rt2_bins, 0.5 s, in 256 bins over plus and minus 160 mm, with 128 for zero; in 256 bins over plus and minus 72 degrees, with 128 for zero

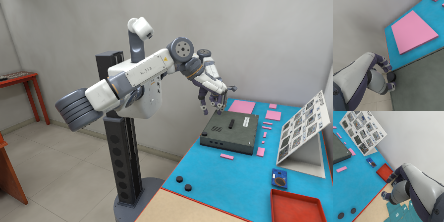R 460 -340 337, 0 0 -100, 98 18 0, 15, tips 15 25 125, 15 68 125, 6 43 74, -10 41 66, -22 39 60. L 436 289 69, 0 1 -100, 0 -100 -1, 36, tips 15 -21 125, 23 -72 125, 7 -72 125, -10 -40 66, -21 -39 59. Base. Camera 520 -978 628, -30 86 -41, 95 30 -5

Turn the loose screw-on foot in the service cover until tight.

0 128 128 128 128 128 128 215 128 128 128 128 128 128 128 128 128 128 128 128 128 128 128 129 127 127 128 128 127 194 128 121 128 128 133 128 128 134 128 128 128 128 128 128 128 128 128 128
